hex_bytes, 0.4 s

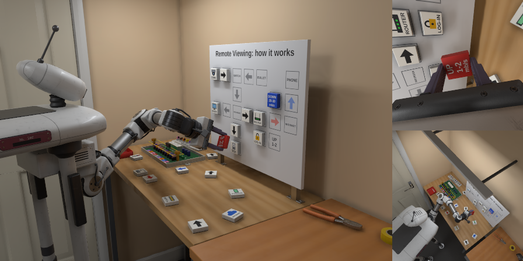R 86 334 1211, 77 47 42, -28 85 -44, 49. Base. Camera 523, -1 23 97, 100 3 0

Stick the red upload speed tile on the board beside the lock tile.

C357DF9AFB3E8A09B1A59800800800
